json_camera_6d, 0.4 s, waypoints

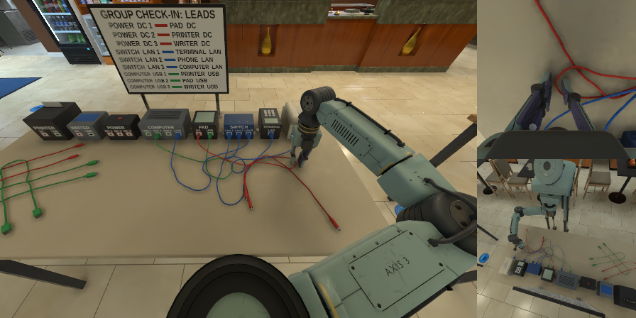R 225 6 657, 1 70 72, -100 -6 7, 18. Base. Head 0 46. Camera 1294, 0 -70 -72
{"arm": {"position": [0.225, 0.006, 0.657], "rotation": [-0.088, 0.716, -0.692, -0.996, -0.058, 0.067], "gripper": 0.018}, "base": [0.000, 0.000, 0.000], "head": [-0.001, 0.801]}

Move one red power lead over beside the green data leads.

{"arm": {"position": [0.224, 0.006, 0.657], "rotation": [-0.087, 0.717, -0.692, -0.996, -0.057, 0.066], "gripper": 0.000}, "base": [0.000, 0.000, 0.000], "head": [0.001, 0.801]}
